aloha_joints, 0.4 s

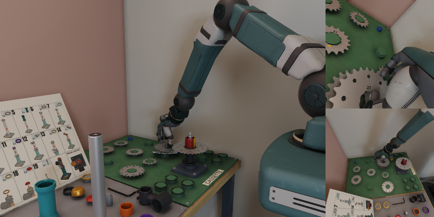R joints 23 50 98 -5 4, 637 -224 25, 1 4 -100, 90 -44 0, 20, tips 17 22 107, 17 70 107, 6 44 66. Torso joints 646. Base. Camera 18 632 405, 58 -79 -20, -81 -59 -1
[0.398, 0.873, 1.707, -0.081, 0.069, 0.21, 0.017, 0.022, 0.107, 0.017, 0.070, 0.107, 0.006, 0.044, 0.066, 0.646, 0.000, 0.000, 0.000]

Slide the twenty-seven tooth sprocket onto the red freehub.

[0.396, 0.871, 1.682, -0.053, 0.071, 0.05, 0.017, 0.025, 0.105, 0.018, 0.065, 0.106, 0.006, 0.044, 0.067, 0.646, 0.000, 0.000, 0.000]
